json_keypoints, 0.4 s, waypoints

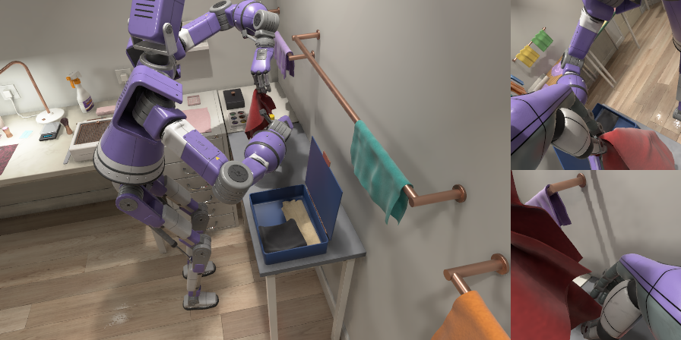R 430 23 959, -39 69 -61, 87 49 0, 34, tips 15 22 124, 21 71 125, 4 71 125, -12 72 122. L 398 3 1137, 8 -3 -100, 41 91 0, 0, tips 15 -37 126, 22 -50 126, 4 -49 126, -12 -47 122. Base. Camera 232 -1134 1757, 8 75 -65, 99 -16 -6
{"right": {"points": [476.4, -60.0, 1032.7, 406.4, 9.3, 959.0, 453.9, 36.0, 959.1], "thumb": [15.1, 21.9, 124.1], "index": [21.3, 71.4, 125.5], "middle": [4.1, 71.5, 125.5], "ring": [-12.2, 71.5, 121.6]}, "left": {"points": [389.1, 6.9, 1256.6, 402.3, 12.0, 1137.1, 394.1, -6.2, 1137.0], "thumb": [15.1, -36.8, 125.6], "index": [22.2, -49.9, 125.6], "middle": [3.5, -48.8, 126.2], "ring": [-12.5, -47.3, 121.8]}, "base": [0.0, 0.0, 0.000]}

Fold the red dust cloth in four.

{"right": {"points": [476.5, -60.1, 1032.7, 411.7, 12.2, 959.1, 448.7, 32.9, 959.1], "thumb": [15.2, 26.5, 124.1], "index": [21.3, 63.0, 125.5], "middle": [4.1, 63.1, 125.5], "ring": [-12.2, 63.1, 121.6]}, "left": {"points": [389.1, 7.2, 1256.5, 402.4, 12.3, 1136.9, 394.1, -6.0, 1136.9], "thumb": [15.9, -49.7, 121.7], "index": [20.6, -41.4, 122.7], "middle": [4.2, -44.1, 123.7]}, "base": [0.0, -0.2, 0.000]}
